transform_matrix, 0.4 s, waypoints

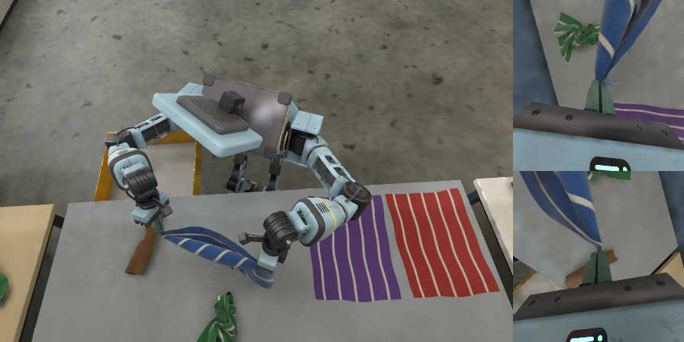R 597 -104 1099, 38 11 -92, 92 -5 38, 2. L 593 263 1097, 35 -11 -93, -94 -2 -35, 2. Base. Camera 707 327 2000, -41 -20 -89, -34 94 -5
right matrix: 0.000 0.925 0.381 0.597 0.993 -0.047 0.113 -0.104 0.122 0.378 -0.918 1.099; gripper: 0.002
left matrix: -0.017 -0.938 0.347 0.593 -0.994 -0.023 -0.111 0.263 0.113 -0.346 -0.931 1.097; gripper: 0.002
base: 0.000 0.000 0.000

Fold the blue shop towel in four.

right matrix: -0.011 0.925 0.379 0.605 0.987 -0.050 0.152 -0.085 0.159 0.375 -0.913 1.039; gripper: 0.000
left matrix: -0.016 -0.945 0.327 0.600 -0.996 -0.012 -0.083 0.282 0.083 -0.327 -0.941 1.037
base: 0.000 -0.001 -0.001
